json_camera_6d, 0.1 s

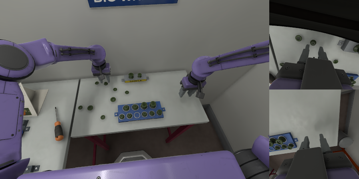R 272 23 638, 0 55 84, 99 -9 6, 38. L -184 -59 741, 1 54 84, 99 -9 5, 34. Base. Head -6 57. Camera 637, 0 -55 -84
{"right": {"position": [0.272, 0.023, 0.638], "rotation": [-0.106, -0.833, 0.543, 0.994, -0.090, 0.057], "gripper": 0.038}, "left": {"position": [-0.184, -0.059, 0.741], "rotation": [-0.108, -0.836, 0.538, 0.994, -0.094, 0.054], "gripper": 0.034}, "base": [0.000, 0.000, 0.000], "head": [-0.100, 0.988]}

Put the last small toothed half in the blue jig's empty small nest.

{"right": {"position": [0.272, 0.023, 0.637], "rotation": [-0.106, -0.833, 0.543, 0.994, -0.089, 0.058], "gripper": 0.038}, "left": {"position": [-0.187, -0.062, 0.748], "rotation": [-0.108, -0.840, 0.532, 0.994, -0.093, 0.055], "gripper": 0.034}, "base": [0.000, 0.000, 0.000], "head": [-0.101, 0.988]}
